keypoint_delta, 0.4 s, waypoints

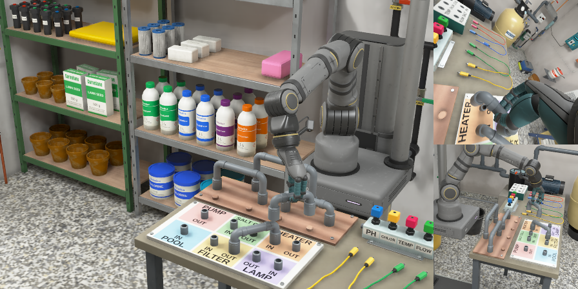R 182 737 1321, -5 98 17, 27 18 -95, 14, tips 13 25 104, 17 51 105, 4 51 105. Base. Camera 1752, 0 42 91, 100 0 0

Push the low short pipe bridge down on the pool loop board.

R499496468485503478491498509t502516495i500489496m500494498 B500500500
